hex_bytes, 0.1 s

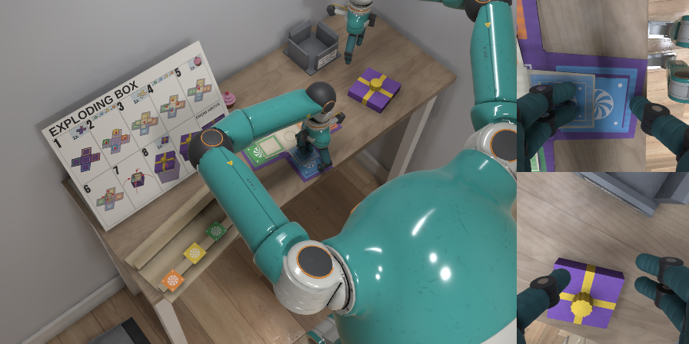R 255 1133 1092, 1 100 -1, 33 0 94, 57, tips 0 -38 145, 12 37 146, -12 37 146. L 141 1219 790, 2 100 -5, 51 -5 -86, 47, tips 0 33 146, 12 -31 146, -12 -31 146. Base. Camera 2021, 0 85 52, 100 0 0

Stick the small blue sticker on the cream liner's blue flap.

8008008008008008008A98008008008008008008008008008048067CF8008008009F4800800800800800800800800800800800800
